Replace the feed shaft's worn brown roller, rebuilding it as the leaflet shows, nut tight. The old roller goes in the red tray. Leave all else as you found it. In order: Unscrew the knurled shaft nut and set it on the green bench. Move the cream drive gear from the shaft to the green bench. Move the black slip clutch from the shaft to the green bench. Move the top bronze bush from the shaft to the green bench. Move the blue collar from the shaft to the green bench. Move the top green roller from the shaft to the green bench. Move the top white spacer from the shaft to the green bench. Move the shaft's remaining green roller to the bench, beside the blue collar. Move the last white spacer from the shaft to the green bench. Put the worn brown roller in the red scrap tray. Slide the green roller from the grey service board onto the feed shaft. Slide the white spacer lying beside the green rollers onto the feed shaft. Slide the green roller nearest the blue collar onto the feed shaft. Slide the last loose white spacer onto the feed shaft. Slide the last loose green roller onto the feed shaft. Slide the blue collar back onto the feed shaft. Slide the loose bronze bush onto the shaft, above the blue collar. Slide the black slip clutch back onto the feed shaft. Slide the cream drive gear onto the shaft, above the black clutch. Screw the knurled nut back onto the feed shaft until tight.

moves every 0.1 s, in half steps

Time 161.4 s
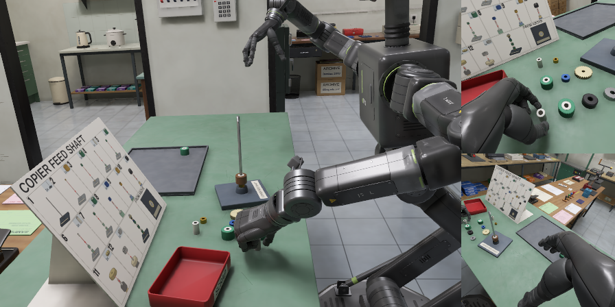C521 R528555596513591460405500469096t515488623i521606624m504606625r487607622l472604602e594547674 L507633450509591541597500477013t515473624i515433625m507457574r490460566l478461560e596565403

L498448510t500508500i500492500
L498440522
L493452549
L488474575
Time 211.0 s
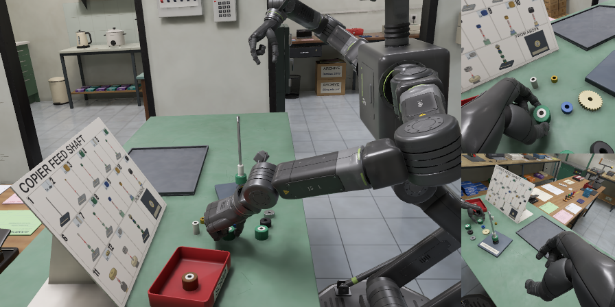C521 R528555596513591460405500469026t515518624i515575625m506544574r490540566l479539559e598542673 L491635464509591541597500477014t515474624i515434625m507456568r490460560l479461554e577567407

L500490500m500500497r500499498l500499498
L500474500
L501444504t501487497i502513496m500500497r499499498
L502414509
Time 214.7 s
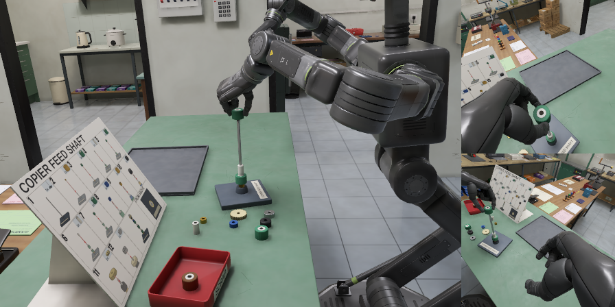C521 R527555596513591460405500469026t515518624i515575625m506544574r490540566l479539559e598541673 L501576517509591541597500477015t515474624i516434625m507455562r490457556l478458550e554548421

hold
L502514500
L500534500
L500566500
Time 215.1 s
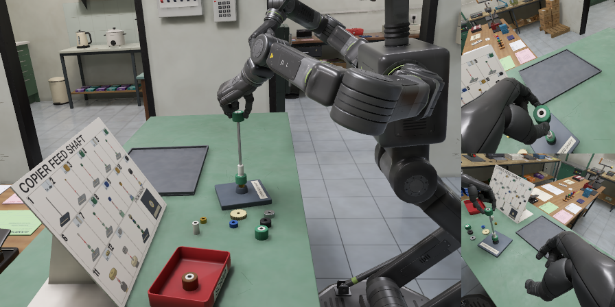C521 R528555596513591460405500469026t515518624i515575625m506544574r490540566l479539559e598541673 L501579517509591541597500477015t516474624i516434625m507455562r490457556l478458550e553549421

L500590498
L502606498e504538491
L502608498e501536496
L502596500e498534498
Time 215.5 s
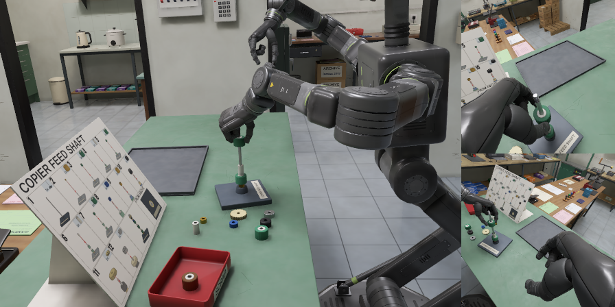C521 R527555596513591460405500469026t515518624i515575625m506544574r490540566l479539559e598541673 L501598517510591541597500477015t516474624i516434625m507455562r490457556l478458550e554556419

L500576500e498528498
L500550500
L500528500t501490498i501509498
L502514498t500497499i500503499
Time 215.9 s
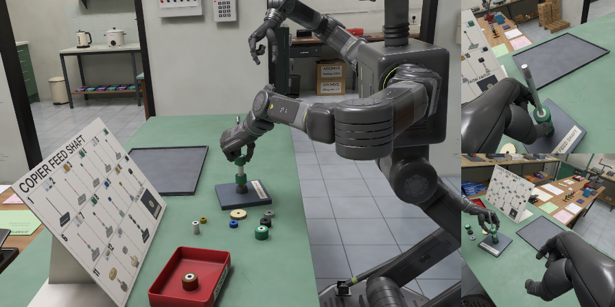C521 R527555596513591460405500469026t515518624i515575625m506544574r490540566l479539559e598542673 L501610517510591541597500477015t516475624i516434625m507455562r490457556l478458550e553561419

Lt500501500i500499500
Lt500501500i500499500
Lt500502500i500499500
Lt500502500i500498500
Lt500506500i500494500m500500502r500501501l500501501
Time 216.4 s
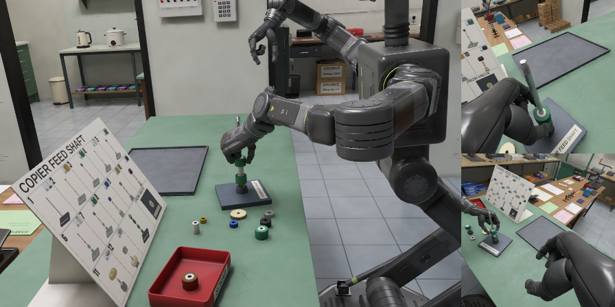C521 R527555596513591460405500469026t515518624i515575625m506544574r490540566l479539559e598542673 L501610517509591541597500477019t516477624i515431625m507455562r490457556l478458550e553561419

Li500494500m500501506r500501502l501503503
Lm500502507r500502506l500501504
Lm500501507r500501504l500501503
Lt499500500m500500506l501501505
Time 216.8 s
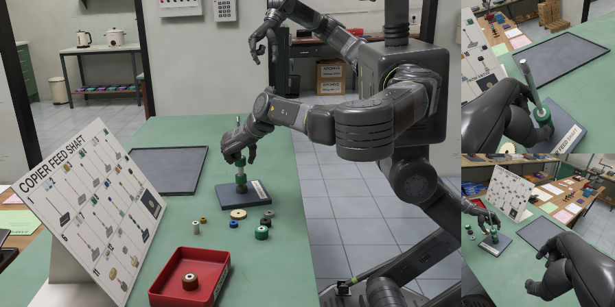C521 R528555596513591460405500469026t515518624i515575625m506544574r490540566l479539559e598542673 L501610517509591541597500477026t516482624i515425625m507457570r490459561l478460554e553561419

Lr501502503l501501504
Ll501500504
Lr500501503l500500502
hold
hold
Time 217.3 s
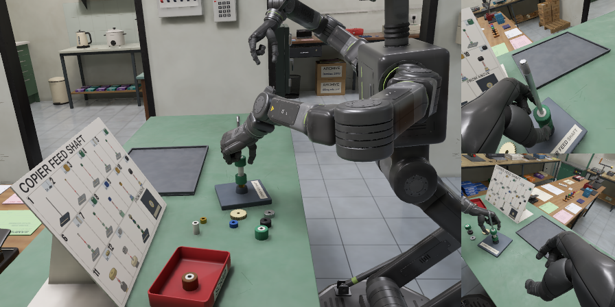C521 R527555596513591460405500469026t515518624i515575625m506544574r490540566l479539559e598542673 L501610517509591541597500477026t515482624i515425625m507457574r490461564l479461559e553561419

L500498492r500499501
L496496481r500499501
L491496462r500499501
L486496444t500497500i500502500
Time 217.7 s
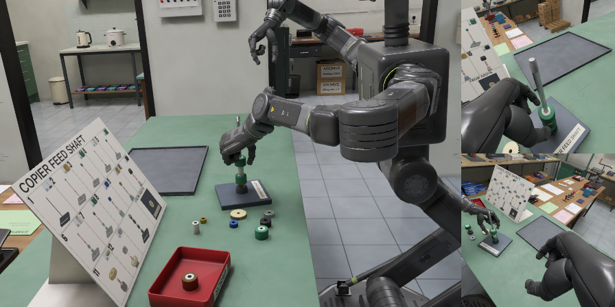C521 R527555596513591460405500469026t515518624i515575625m506544574r490540566l479539559e598542673 L500610514509591541597500477026t515482624i515425625m507457574r490460565l478461559e556561418

L474504422t500495500i500504500
L461514405i500504500
L446528400t500496500i500504500
L436536406t500498500i500502500
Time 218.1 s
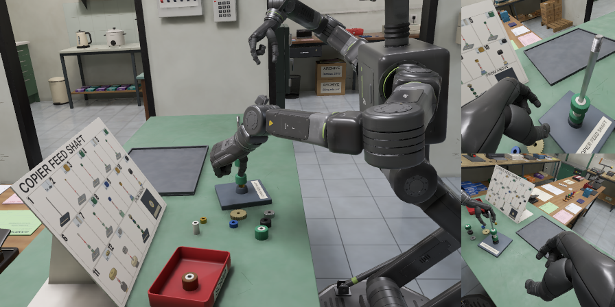C521 R528555596513591460405500469026t515518624i515575625m506544574r490540566l479539559e598542673 L494612500509591541597500477020t515477624i515429625m507457574r490460566l478461559e564562412

L431542412t500494499i500506499m500500499r500500499l501500499e502504498
L431544414t500501500i499500500m499500501r500500501l501500500
L433542414t500495499i500505499m499500500r500500499
L438540419t500501501i500499501m500500501r500500501l500500501
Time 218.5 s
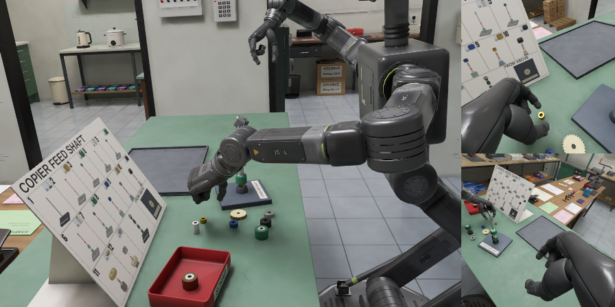C521 R527555596513591460405500469026t515518624i515575625m506544574r490540566l479539559e598542673 L480621480510590542597500477015t515474624i515432625m506457574r490460566l479461559e564564413

L451530436t500496500i500503500m500500499r500500499
L467520457t500502501i500498501m500500501r500500501
L483508481
L495502493
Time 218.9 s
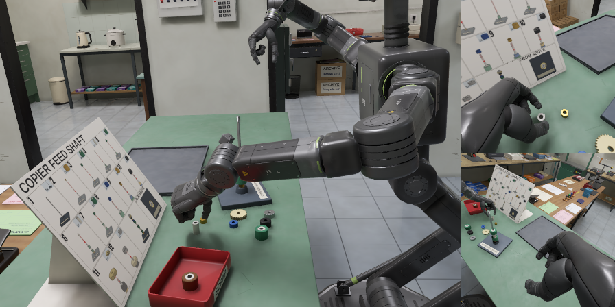C521 R527555596513591460405500469026t515518624i515575625m506544574r490540566l479539559e598542673 L472626471510590542597500477014t515474625i515432626m506457574r490460566l479461560e561567414

Lt500501500
hold
hold
hold
L500502500
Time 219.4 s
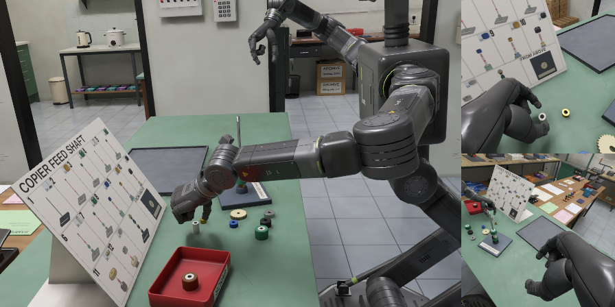C521 R527555596513591460405500469026t515518624i515575625m506544574r490540566l479539559e598542673 L472626471509591541597500477015t515475625i516431626m506457575r490460566l479461560e561567414

L498516502
L496530501
L498536502
L500532500
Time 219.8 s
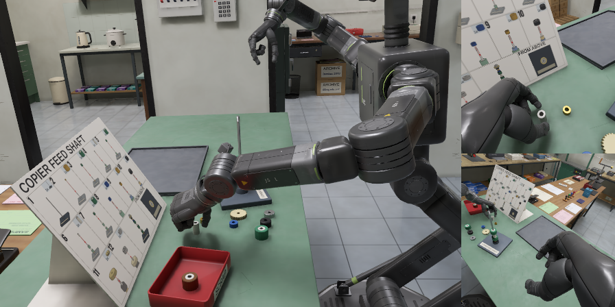C521 R527555596513591460405500469026t515518624i515575625m506544574r490540566l479539559e598542673 L471631471510591541597500477015t515475625i516431626m506457575r490460566l479461560e560569415

L500520500
hold
hold
Lt500496500i499504500
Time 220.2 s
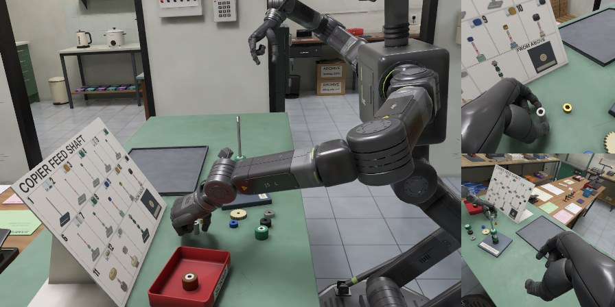C521 R527555596513591460405500469026t515518624i515575625m506544574r490540566l479539559e598542673 L471634471509591541597500477015t515475625i515431626m506457575r490460566l479461560e559570415

Lt500491500i500510500
Lt500497499i500504499
Lt500492498i501509497m500500498r500500498l500500499
Lt500496500i501505500m500499500r499500500l500499500
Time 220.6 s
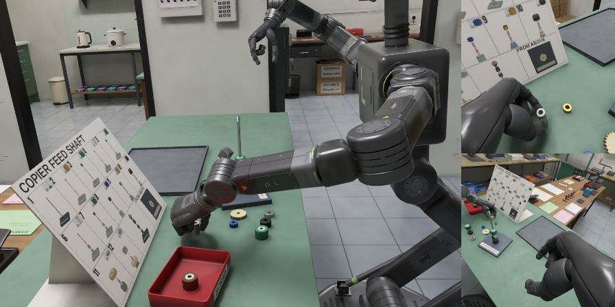C521 R527555596513591460405500469026t515518624i515575625m506544574r490540566l479539559e598542673 L471634471509591541597500477004t515467624i516440624m506457574r490460565l479461559e559570415

Lt500498501i500502501r499500500l501500500
Lt500499499i500501499
Lt501493497i501507496m500500497r500499497l500500498
Lt502488495i502511495r501500497l501500497
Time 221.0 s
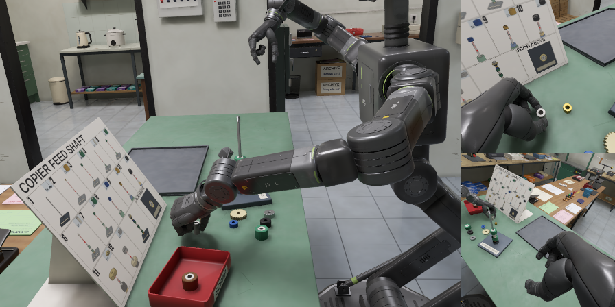C521 R527555596513591460405500469026t515518624i515575625m506544574r490540566l479539559e598542673 L471634471509591541597500477004t515467624i516441625m506456574r489460565l479461559e559570415

Lr501500497
Li502511497m500500497r500500497l501499497
Lt501489497m500500497r500500497l500500497
Lm500500497r500500497
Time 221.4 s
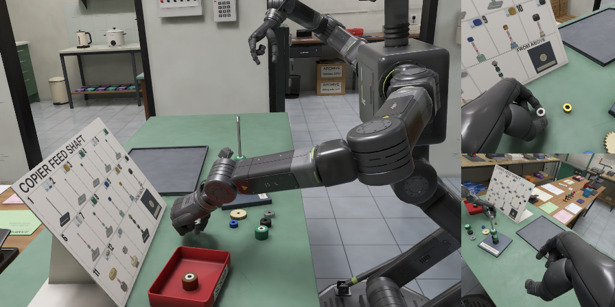C521 R527555596513591460405500469026t515518624i515575625m506544574r490540566l479539559e598542673 L471634471509591541597500477003t515466623i516441625m506456569r490460561l479460555e559570415

Lm500500497r500500497l500500498
L502488500
L502472500i501511496m500500497r500499498l500499498
L504444503
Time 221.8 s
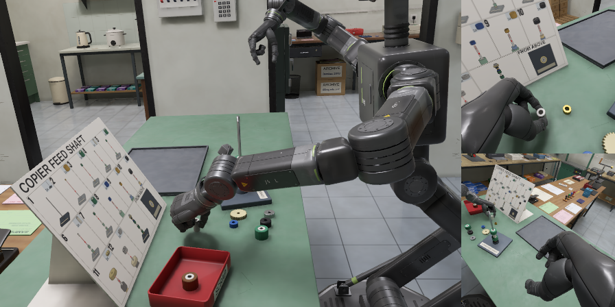C521 R527555596513591460405500469026t515518624i515575625m506544574r490540566l479539559e598542673 L471632471509591541597500477003t515466624i516441625m506456566r490460558l479460553e560569415

L504414509m500500497r500499498e507468493
L513392519e514460490
L524386533m500499498r499499499l500499499
L533390549
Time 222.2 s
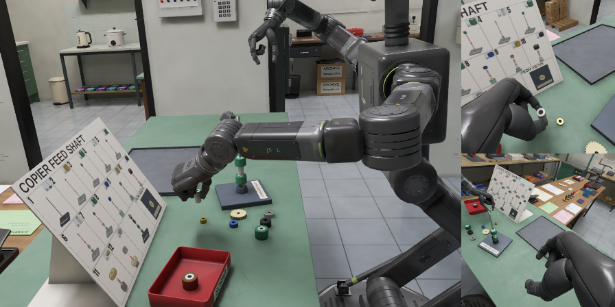C521 R527555596513591460405500469026t515518624i515575625m506544574r490540566l479539559e598541673 L474611475509591541597500478003t515466624i516441625m506455563r490458556l478459551e562563413

L539396560
L541402563r500498499
L543402565
L542402567e491464506
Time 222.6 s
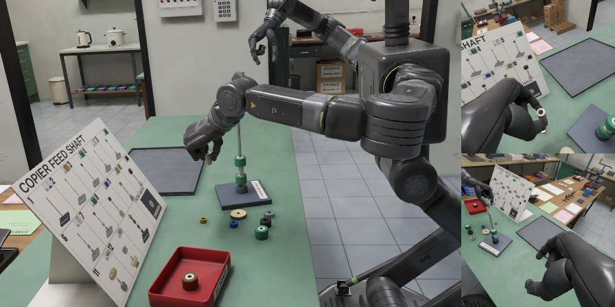C521 R527555596513591460405500469026t515518624i515575625m506544574r490540566l479539559e598541673 L482592487509591541597500478003t515466624i516441625m506455563r490457556l478459551e563558413

L542402567
L546408570
L551418577
L555436584
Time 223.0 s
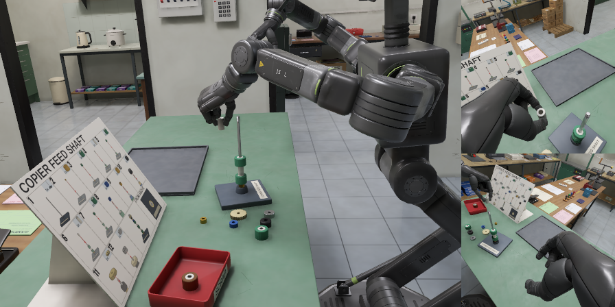C521 R527555596513591460405500469026t515518624i515575625m506544574r490540566l479539559e598542673 L490577499509591541598500478003t515466624i516441625m506455563r490457556l478459551e560551416

L560458591
L555478584e473470525
L543494565
L523500539
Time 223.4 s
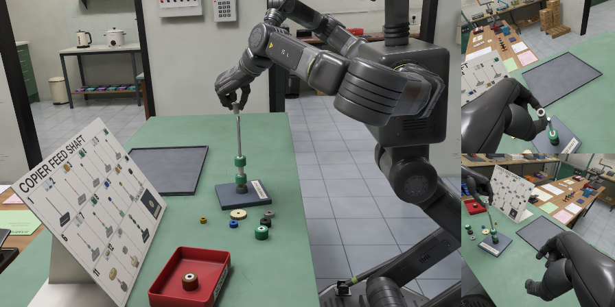C521 R528555597513591460405500469026t515518624i515575625m506544574r490540566l479539559e598541673 L500572516509591541597500478003t515466624i516441625m506455563r490457556l478459551e555545420

L511502516
hold
hold
hold
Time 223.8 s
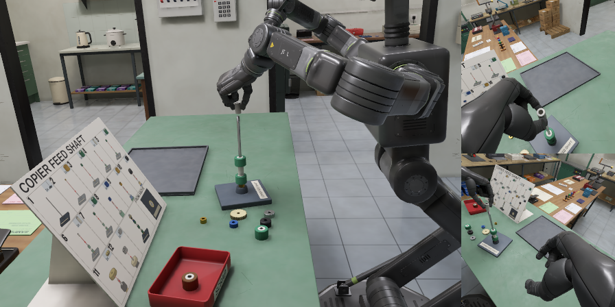C521 R527555596513591460405500469026t515518624i515575625m506544574r490540566l479539559e598541673 L501572517509591541597500477003t515466624i516441625m506455563r490457556l478459551e554545421

L500500500
L500502500
L500508500
L500510500
L500514500
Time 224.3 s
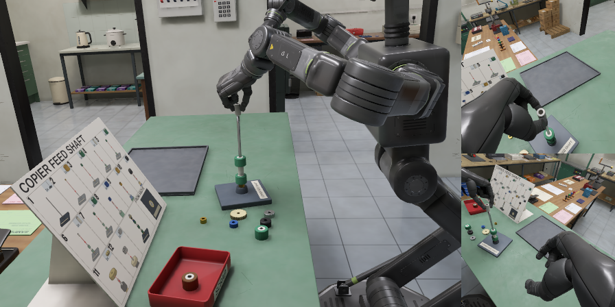C521 R527555596513591460405500469026t515518624i515575625m506544574r490540566l479539559e598541673 L501573517509591541597500477003t515466624i516441625m506455563r490457556l478459551e554545421

L502512500
L502508498
hold
hold
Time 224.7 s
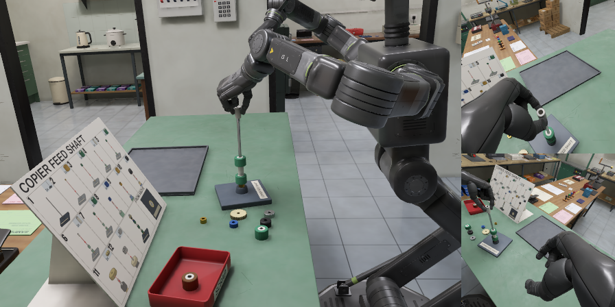C521 R527555596513591460405500469026t515518624i515575625m506544574r490540566l479539559e598541673 L501575517509591541597500477003t515466624i516441625m506455563r490457556l478459551e554546421

hold
L500512500
L500528500
L502554500
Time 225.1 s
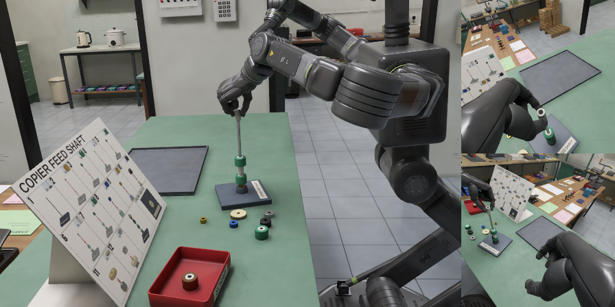C521 R528555596513591460405500469026t515518624i515575625m506544574r490540566l479539559e598541673 L501578517509591541597500477003t515466624i516441625m506455563r490457556l478459551e554547421

L502574498
L502590498e501530494
L500592498e498532498
L502580500e499528496
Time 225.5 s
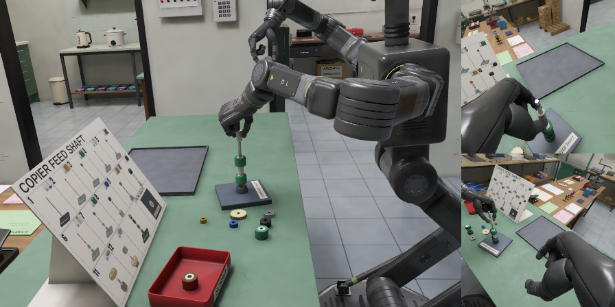C521 R527555596513591460405500469026t515518624i515575625m506544574r490540566l479539559e598541673 L501594517510591541597500477003t515466624i516441625m506455563r490457556l478459551e554553420

L502560500e498520498
L502538500
L500522498t500492498i501509497
L502512500t500497499i500503499
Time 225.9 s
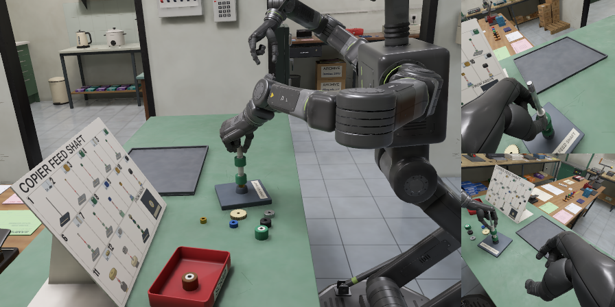C521 R527555596513591460405500469026t515518624i515575625m506544574r490540566l479539559e598541673 L501603517510591541597500477003t515466624i516441625m506455563r490457556l478459551e553556420

Lt500501500i500499500
Li500498500
L500500498t501502500i500498500
Lt500502500i499498500
Lt500504500i499496500
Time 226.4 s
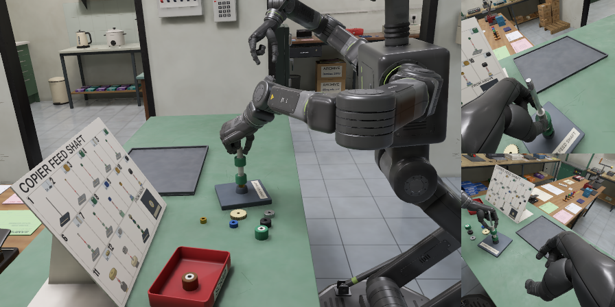C521 R528555596513591460405500469026t515518624i515575625m506544574r490540566l479539559e598541673 L501604517509591541597500477007t515469624i516439625m506455563r490457556l478459551e553556420

Li500496500m500500502r500501502l500501501
Lt500503500i500496500m500502507r500504504l501503503
Lm500501504r500501505l501502505
Li500498500m500501506r500501503
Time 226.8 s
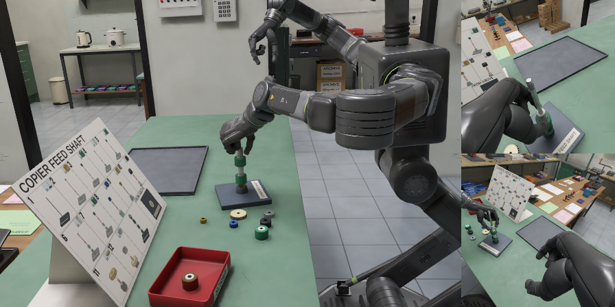C521 R528555596513591460405500469026t515518624i515575625m506544574r490540566l479539559e598541673 L501604517509591541597500477012t515472624i515434625m507456568r490459559l479461554e553556420

Lm500500505r500499505
Lt500501501m500500505l500500502
hold
Lm500500502r500500502l500500502
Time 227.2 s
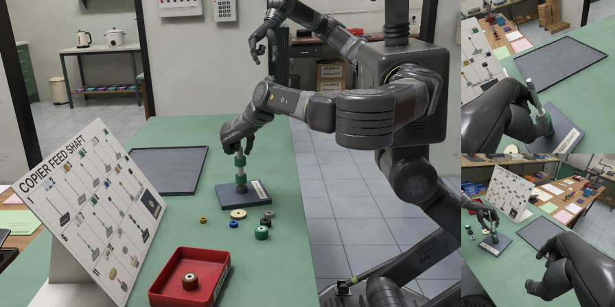C521 R527555596513591460405500469026t515518624i515575625m506544574r490540566l479539559e598541673 L501604517509591541597500477014t515474625i516433625m507456574r490459565l478461558e553556420

hold
Lr500501501l501500502
Lr500501501
L501496496
L498496487
L495496473
L491496453
